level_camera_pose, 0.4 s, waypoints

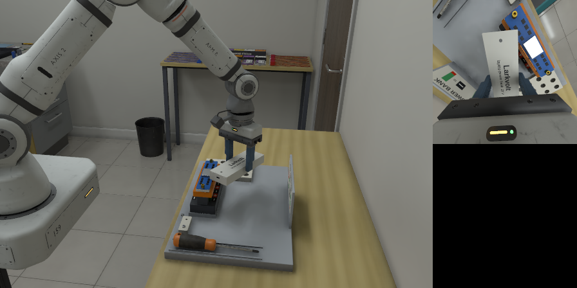R 64 498 944, 0 100 -1, -76 0 65, 57. Base. Camera 1440, 0 42 91, 100 0 0
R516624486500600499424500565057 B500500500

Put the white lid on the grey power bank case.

R514624486500600499447500585052
